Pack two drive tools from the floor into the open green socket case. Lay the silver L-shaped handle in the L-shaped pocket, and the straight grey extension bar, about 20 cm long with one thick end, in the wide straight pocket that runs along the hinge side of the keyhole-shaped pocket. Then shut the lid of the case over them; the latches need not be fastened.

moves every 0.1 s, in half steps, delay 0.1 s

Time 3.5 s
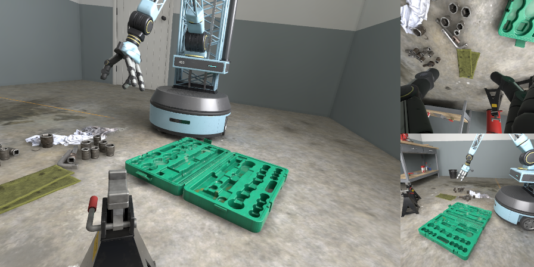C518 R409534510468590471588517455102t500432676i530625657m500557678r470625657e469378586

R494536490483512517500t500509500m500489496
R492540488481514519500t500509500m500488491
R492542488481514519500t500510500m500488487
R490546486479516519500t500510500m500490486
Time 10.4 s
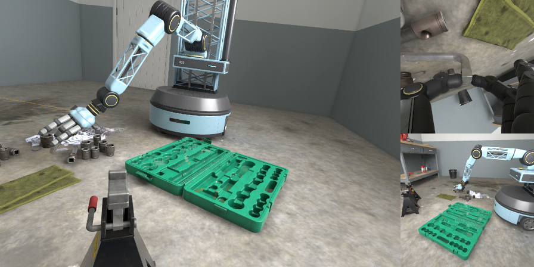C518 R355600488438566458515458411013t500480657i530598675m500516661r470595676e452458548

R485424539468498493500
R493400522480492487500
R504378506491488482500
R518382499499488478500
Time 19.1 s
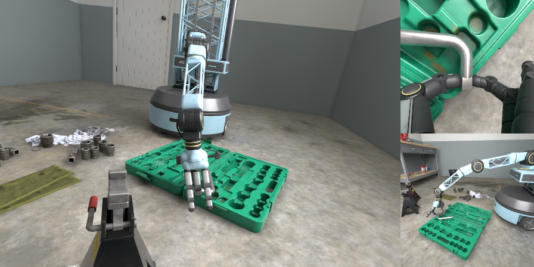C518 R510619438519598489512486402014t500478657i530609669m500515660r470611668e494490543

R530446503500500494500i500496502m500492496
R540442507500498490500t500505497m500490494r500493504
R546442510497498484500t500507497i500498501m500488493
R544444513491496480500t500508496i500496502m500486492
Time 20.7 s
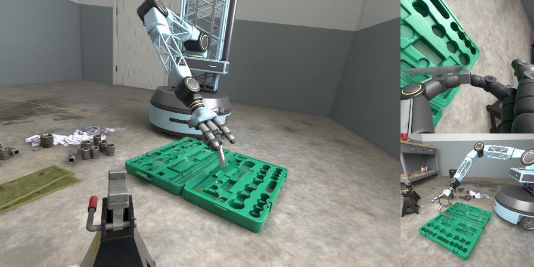C518 R526577455554569451505440420014t500477659i530594677m500514660r470594676e436453555

R473466517500532494500
R471488523502538494500
R471498523500540496500
R473500523500540496500e459542519
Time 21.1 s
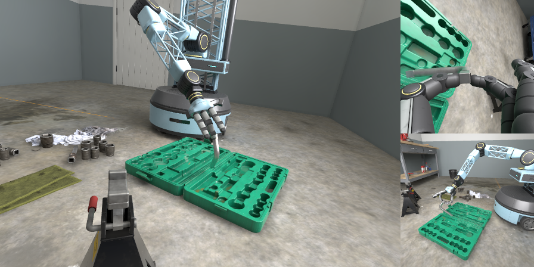C518 R521571458544567440484440422014t500477659i530594677m500514660r470594676e426451561

R473504525500540496500e465540517
R475502521500536498500e486520506
R483500517500526498500e500502500
R492498508500516500500e508492496
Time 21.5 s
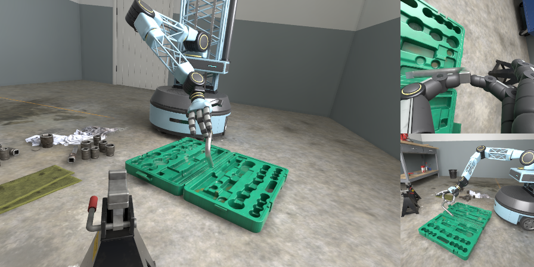C518 R515572462527566430463440429014t500477659i530594677m500514660r470594676e419458564

Re504494498
R500496502500502500500e504496498
Re500498500
hold
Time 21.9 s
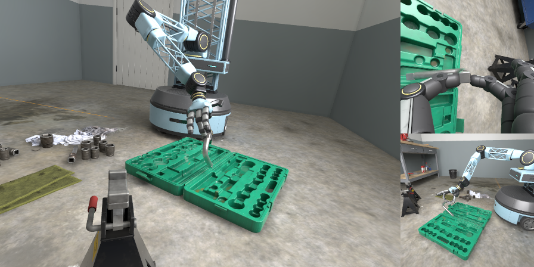C518 R514572463524566428459440431014t500477659i530594677m500514660r470594676e420458564

R500496500
R502500500502504500500
R506506502502510502500
R514514504504518508500
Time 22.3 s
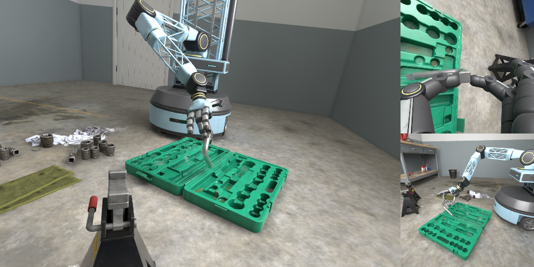C518 R514572463522566428458440432014t500477659i530594677m500514660r470594676e420458563

R518524505506526512500
R518532501510530512500
R512542494516528509500
R503546482522522505500e571506466
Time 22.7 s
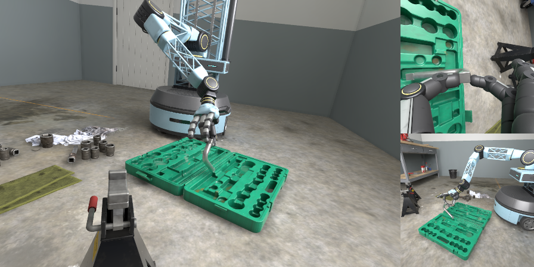C518 R517579463505571430451441437014t500477659i530594677m500514660r470594676e431458557

R495548474528514499500e551506476
R487544468532510495500e535514483
R489536464534506493500e524526487
R489536464534506491500t500515491e516544489
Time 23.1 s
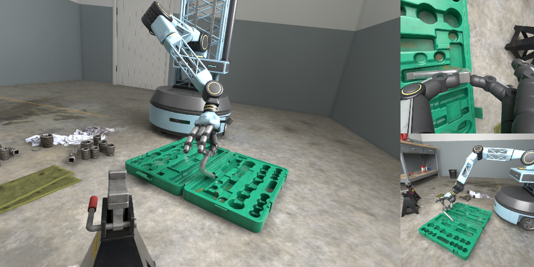C518 R516589458499583445444454431014t500477659i530594677m500514660r470594676e442461551

R489536464536506491500e508566492
R487538466538504491500e512582494
R489542468538502489500
R489542472536502487500
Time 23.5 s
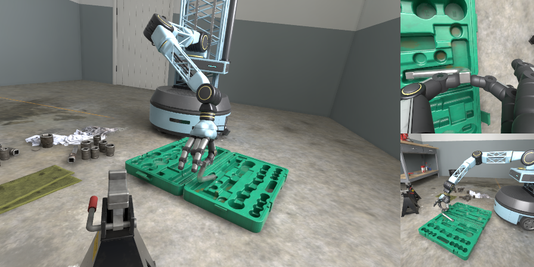C518 R513598451503595468439476424014t500477659i530594677m500514661r470594676e445473550

R491540474532502487500
R493542480530502489500
R493534484524500491500
R498522488516498493500
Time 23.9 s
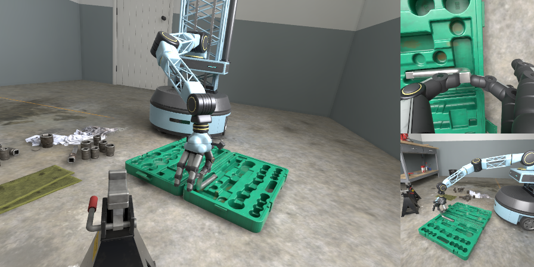C518 R512607446511599490437499422014t500477659i530594677m500514661r470594676e454491548

R510512488504494502500
R524512485496488508500
R537522481490482514500
R545534478489480516500
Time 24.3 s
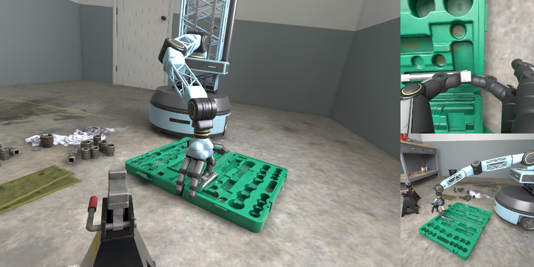C518 R514610443511599494442501418014t500478658i530594677m500515660r470594676e464497547

R543538481490486512500
R532536485
R516520491
hold
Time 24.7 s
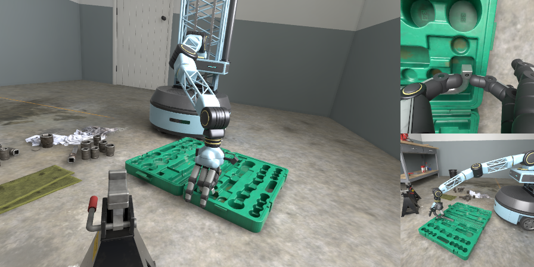C518 R522617440505599490449494414012t500479657i530594677m500514660r470594676e478502546

R500498498
hold
R500502498500498500500t500509496m500486493
Rt500503499m500496498
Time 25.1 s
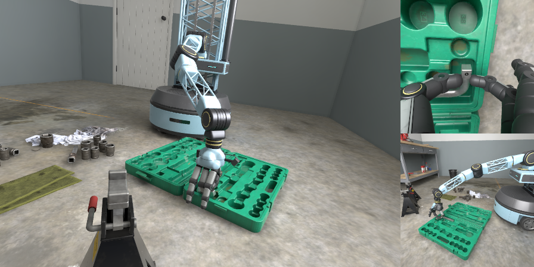C518 R522617439505599489449493414011t500480657i530594677m500514660r470594676e479503546

Rt500499500m500501500
hold
Rt500498500m500502500
Rt500496500i500513493m500506500r500513494
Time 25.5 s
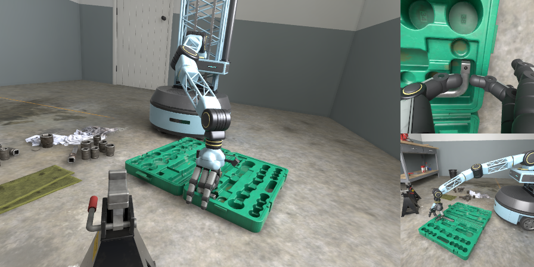C518 R522617439505599489450493414012t500479657i530594677m500515661r470594676e480504546

Rt500493500i500517491m500509499r500520489
Ri500521487r500523486
Rt500497501i500516489m500505500
Ri500513490r500511491
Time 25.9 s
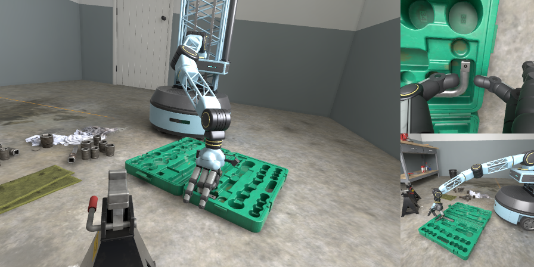C518 R522618439505599489450493414026t500473657i530613666m500523660r470616665e480504546

R500496500i500509493
R500486500t500497500m500504500r500504496
R500470500t500494500i500502498m500507500r500505496
R500450500t500495500
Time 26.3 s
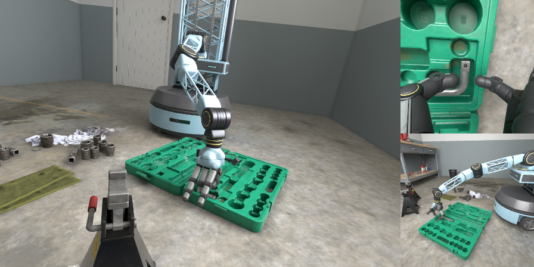C518 R522616439505599489450493414031t500472658i530624658m500526660r470620661e479503546

R500440500i500502498
R498446498
R500464500
R500482502
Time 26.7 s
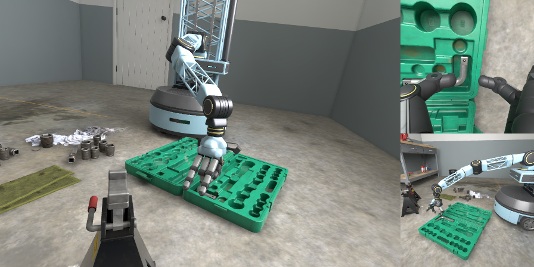C518 R522605439505599489450493414040t500468658i530623659m500531660r470625657e474495545

hold
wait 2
Rt500499500
Rt500492508m500508508
Rt500474518m500528517
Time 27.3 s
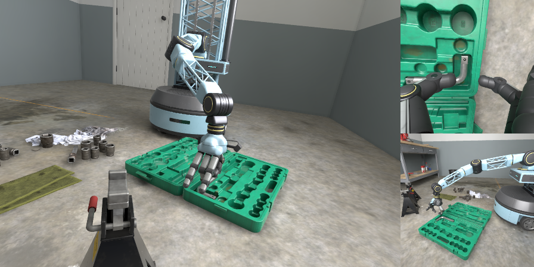C518 R522604439505599489450493414040t500468658i530623659m500531660r470625657e473493545

Rt500455519m500542518
Rt500454512m500545510
Rt500464502
Rm500518498
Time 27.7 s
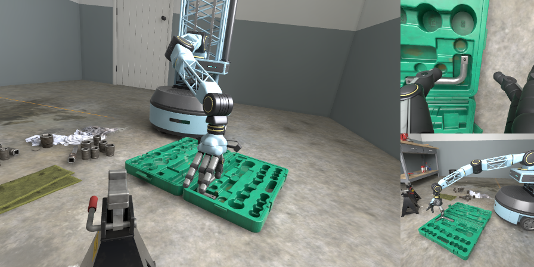C518 R522604439505599489450493414122t500428679i530623659m500573680r470625657e473493545

Rt500491497
hold
hold
Re512484496
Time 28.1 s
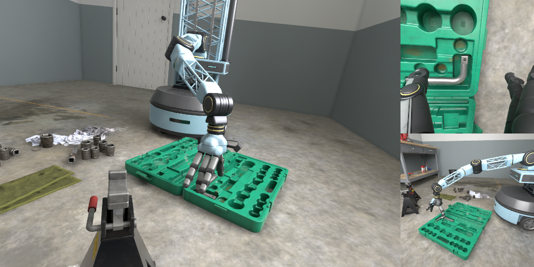C518 R522604439505599489450493414153t500409677i530623659m500590678r470625657e473493545

Re514476496
Re516474493
Re516476493
R502498500e518476493
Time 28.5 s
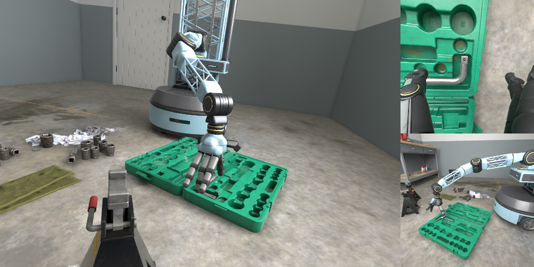C518 R522604439505599489450493414153t500408676i530623659m500590678r470625657e475490544

Re516476495
Re518478495
Rt500501500i500502498m500499500e520476495
R488496502498502500500t500504500m500496500
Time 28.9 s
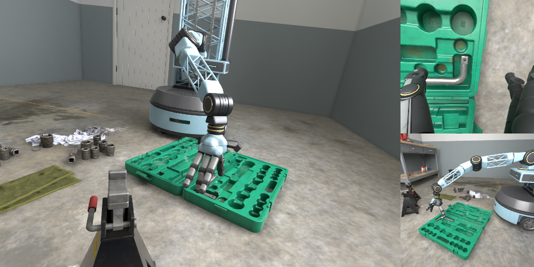C518 R522604439505599489450493414153t500408676i530623659m500590678r470625657e478485543

R470496507494504502500t500507500m500493500
R442492514488508502500t500510500m500491500
R421490523482510503500t500511500m500490500
R401488529478512503500t500510500m500490500
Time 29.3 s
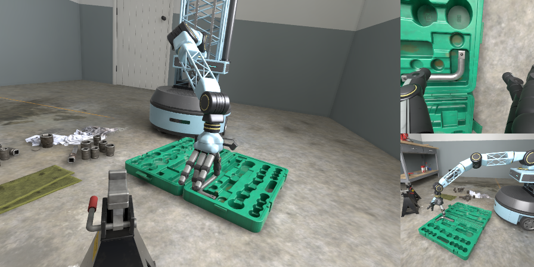C518 R517603441503599485447489416145t500415676i530622659m500583678r470625657e474477543

R395488532476512503500t500508500m500490500
R391488532476512503500t500506500m500489500
R393488532476512503500t500505500m500489500
R407488527480512503500t500506499m500489499
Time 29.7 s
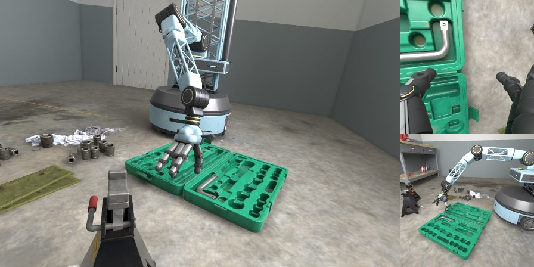C518 R499601446500596471442476422124t500425676i530622659m500572678r470625657e458459546

R429492520486508500500t500507499m500489499
R449494516490506500500t500508500m500496500e524458501
R454496514490506502500t500508500m500496501e534464499
R458494511490506502500t500509500
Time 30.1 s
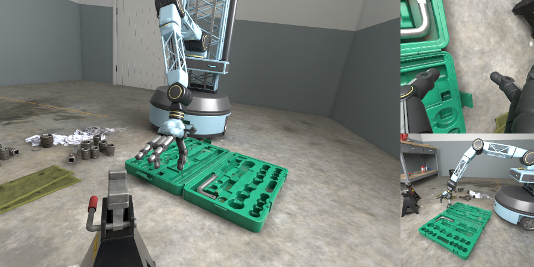C518 R480599451497591458436465431102t500433676i530622659m500558678r470625657e458446548

R450496516490506502500t500499500m500495500r500499501
R449494518490508502500t500505500i500500499m500485499r500496503e441498516
R445496520490508500500t500500499i500503497m500500499r500499500e409508525
R441496518490508500500t500504500m500504500r500501499e401516529
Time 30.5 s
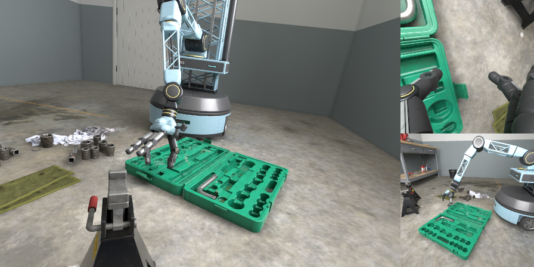C518 R470598454493587452434460436092t500437676i530621660m500552678r470624658e457442550

R427494524490508500500t500505500i500503497m500507500e393514540
R409492533488510500500t500503500i500503497
R395494540488512498500m500501500
R395494542490514496500i500503497
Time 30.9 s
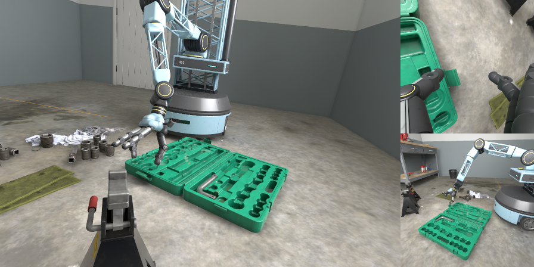C518 R455597459489584446431455444090t500442676i530619662m500555678r470625657e435445557

R395494546494512496500
R396494548498512496500i500503497e449478540
R396496548502512494500i500503497e483462523
R400496547504512492500e500454514
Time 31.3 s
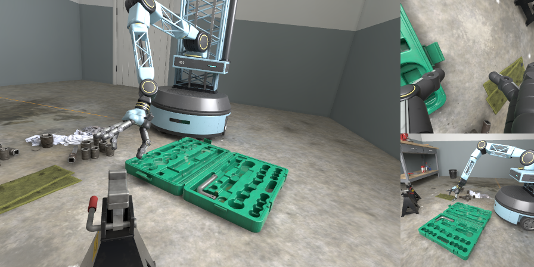C518 R434596468486581443425454453090t500442676i530617663m500555678r470625657e418445568

R398498553508512492500e506456510
R400496553510512492500e506460510
R400496555514512492500i500506495e506466508
R402500557518512489500e506472506
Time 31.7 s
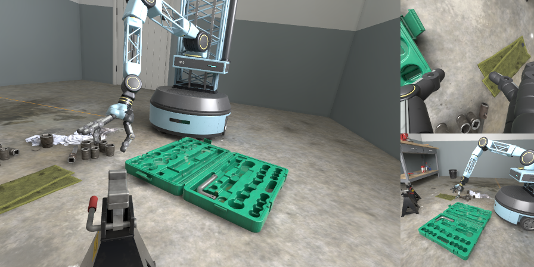C518 R413595478487584448418461457090t500442676i530615665m500555678r470625657e417436571

R404498557520510487500e506478504
R404500559520510487500i500505496e510486498
R404502561522512487500i500505496e512494494
R404500557522512487500i500505496e510502492
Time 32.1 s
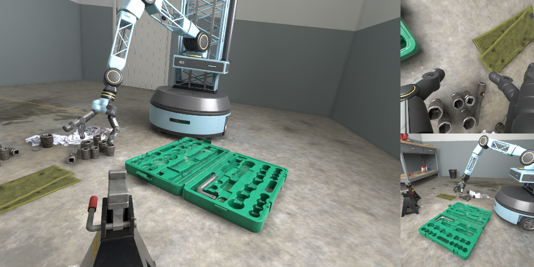C518 R396595489490590458413472459090t500442676i530618663m500555678r470625657e417432573

R402502561522510487500i500504496e504512492
R404502559522510487500i500503497e496522494
R406502559522510487500e490530496
R408502557522510487500e488538496
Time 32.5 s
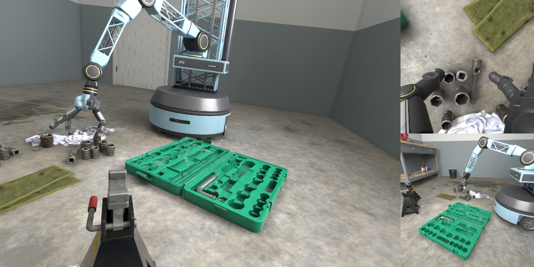C518 R374596503498596474408488464090t500442676i530623658m500555678r470625657e416434572

R424500547516508489500
R447500534512506494500
R473500519
R490500506504502500500
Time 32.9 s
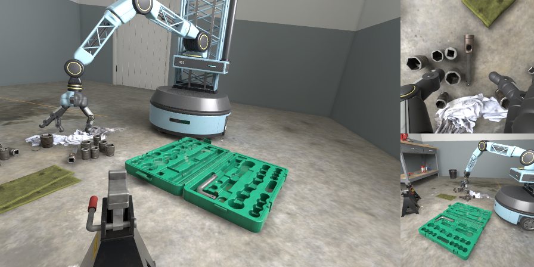C518 R359596513504599485405499468090t500442676i530625657m500555678r470625657e413441573

hold
hold
R500510498498498500500t500501500m500499500
R500518496t500504500m500495500
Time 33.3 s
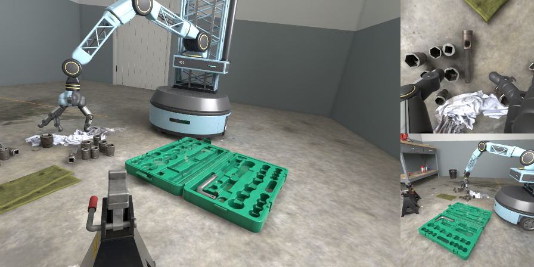C518 R357596514504599487405500469090t500442676i530625657m500555678r470625657e413442572

R502524494t500508500m500492500
R504520492498498500500t500511500m500489500e502520492
R504524494t500512500m500489500e502522492
R502524494t500512500m500488500e500522494
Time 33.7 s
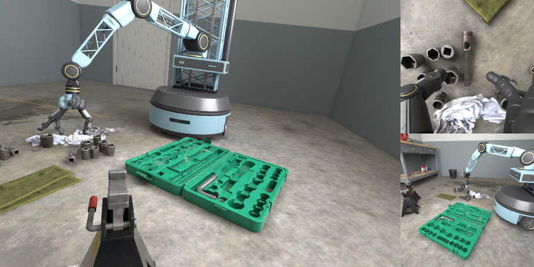C518 R357600513505599486405500468077t500448676i530625657m500548678r470625657e412445572

R500524494498498500500t500512500m500488500e496522498
R502522494t500512500m500488500e494520500
R502526496t500512500m500490500e494522500
R502522494498498500500t500503499i500499501m500495499r500499501e496522498
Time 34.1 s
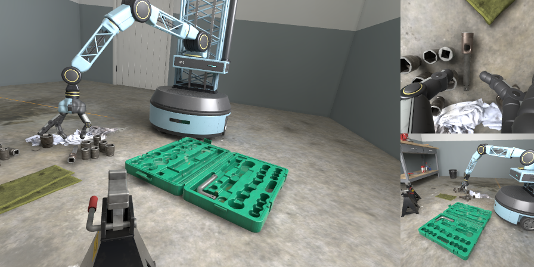C518 R357605512505599485406500467049t500462676i530625657m500534678r470625657e412450571

R502522494t500510497i500495505m500486496r500495505e498520498
R502524494t500502500i500501500m500498500r500500499e502524494
R502522494498498500500t500502500i500501499m500498500r500501499e502520496
R502522494t500508499i500499501m500491498r500497502
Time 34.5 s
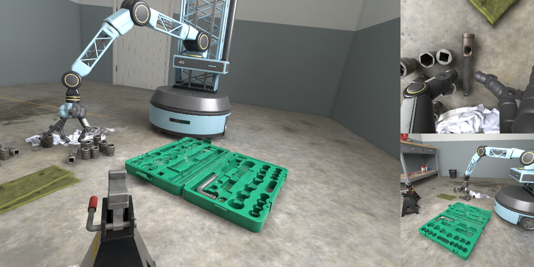C518 R358610511505599485406500466029t500470675i530623659m500522676r470622659e412455570

R500528498t500501501i500501499m500503501r500502499
R500536500i500503497
R500540502i500503497
R500540500i500503497
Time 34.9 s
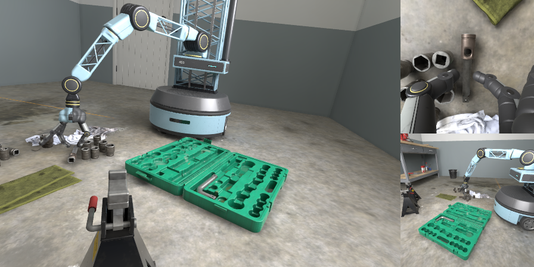C518 R358616510506599484406500465028t500472675i530622659m500524677r470625657e411460570

R502542500
R500540498
R500534500
R500528500
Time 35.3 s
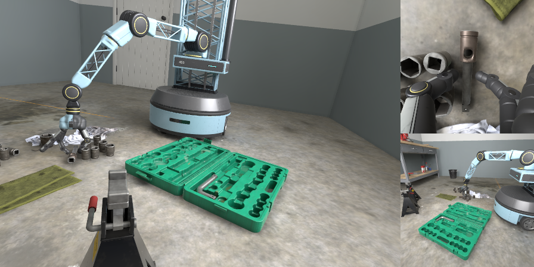C518 R358624510506599484406500465032t500471676i530622659m500527678r470624658e411468570

R500516500
hold
hold
R502504500
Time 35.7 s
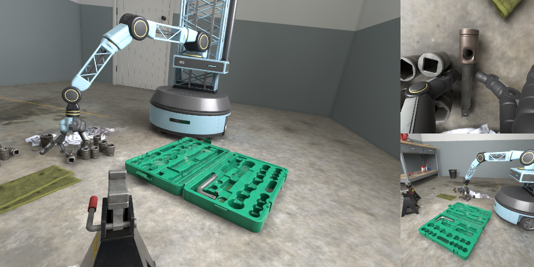C518 R358627510506599484406501465033t500471675i530622659m500527678r470624658e410471570

R502498500t500501500i500503497m500499500
R502496500t500504500m500496500
R500496500t500504500
Rt500504500i500503497m500496500
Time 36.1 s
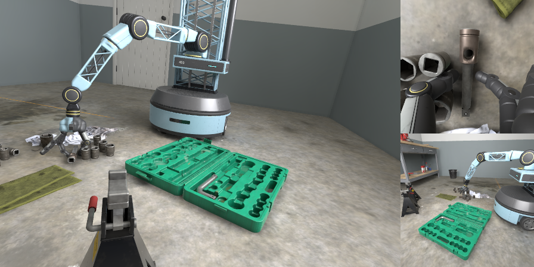C518 R358627510506599484406500465031t500472675i530622660m500526678r470624658e410470570

Rt500504500m500496500
Rt500504500m500496500
Rt500504500m500496500
Rt500504500m500496500
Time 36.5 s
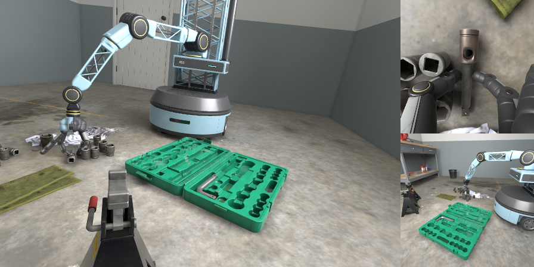C518 R358626510506599484406500465020t500477675i530621660m500521678r470624658e410470570

Rt500499500m500499500
Rt500506498i500502498m500488496r500499501
Rt500514494i500498501m500478490r500496504
Rt500519492i500495504m500471486r500492507
Ri500494505m500473487r500491507
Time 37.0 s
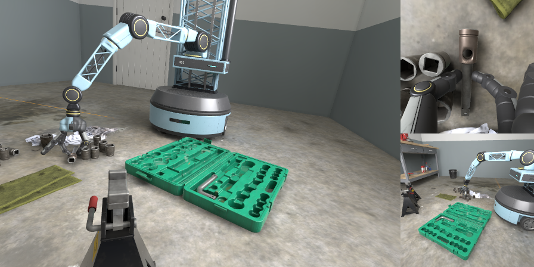C518 R358626510506599484406500465016t500479675i530619662m500518678r470622659e410470570

Rt500519492i500495504m500472487r500492506
Ri500496503r500492506
Rr500492505
Ri500498501r500493505
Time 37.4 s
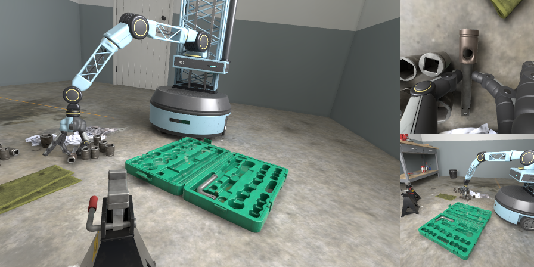C518 R358626510506599484406500465015t500480675i530610669m500518677r470611668e410470570

hold
Ri500499500r500497502
R500496500i500496502r500501499
R500484500i500494503
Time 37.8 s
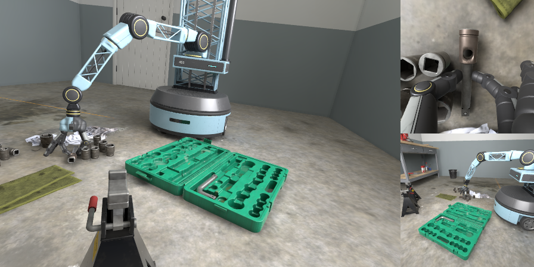C518 R358626510506599484406500465015t500480675i530608670m500518677r470605672e410470570

R500468500i500493504r500501499
R498446498i500494503r500497502
R500426500i500494503r500496502
R500404500
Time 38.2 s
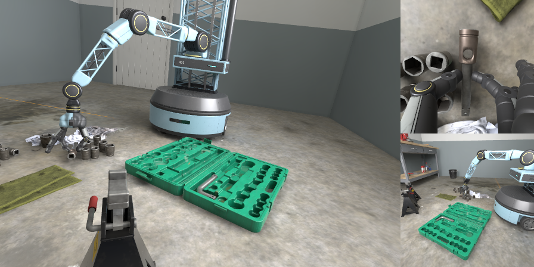C518 R358620510505599484406499465015t500480675i530600674m500518677r470605672e411465570

R504390500i500496502
R524392499500504502500i500497501r500497501
R552404500498508506500r500496502
R584432501496512512500
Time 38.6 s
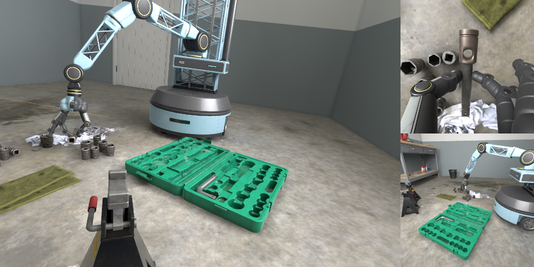C518 R361599510504598483406498467015t500480675i530595676m500518677r470601674e414446571

R604460502497514516500r500495502
R616480504497514518500
R616486504497514518500
R616486504497516518500
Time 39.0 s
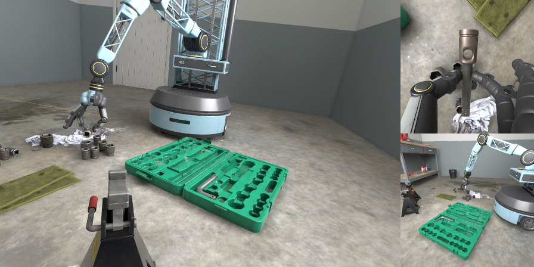C518 R382592511490597480404486476015t500480675i530595676m500518677r470596676e428427568

R618488502497516518500
R618488502497516518500
R618488502497516516500
R618488502497516516500e633486468
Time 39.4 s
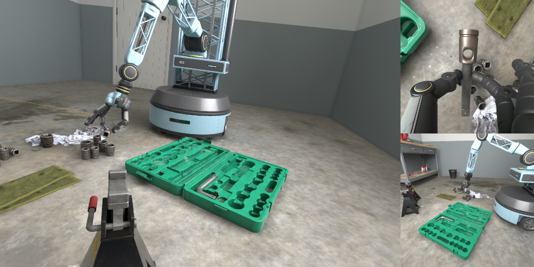C518 R405590511476595479404473488015t500480675i530595676m500517677r470595676e449419561

R618490502497516516500e623490476
R620492504497516516500e615494482
R626492502498516512500e616496486
R616494502498516510500e618500490
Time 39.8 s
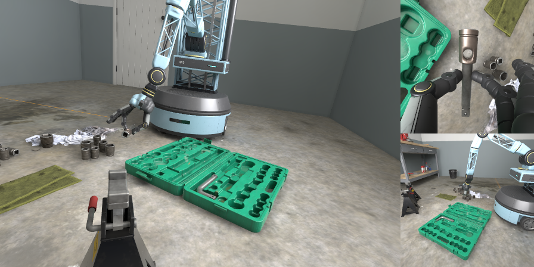C518 R429588512464591479407463500015t500480675i530595676m500517677r470595676e473416556

R618496502498514508500e618504494
R618500504498514506500e606506498
R616500502498514504500
R618502502498516502500
